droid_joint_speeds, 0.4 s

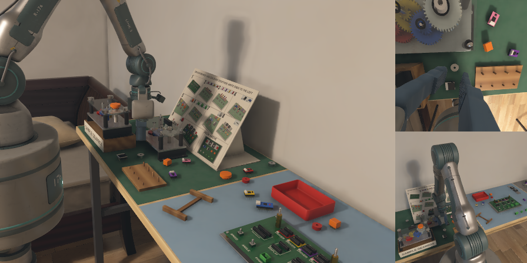R joints -29 29 126 -9 27 -148, 404 189 887, 0 -8 -100, 11 -99 8, 31. Torso joints 199. Base. Camera 467 -1031 1363, 10 93 -35, 99 -9 5

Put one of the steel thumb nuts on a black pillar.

[0.00, 0.04, -0.01, -0.01, -0.02, 0.00, 0.66, 0.000, 0.000, 0.000, 0.000]
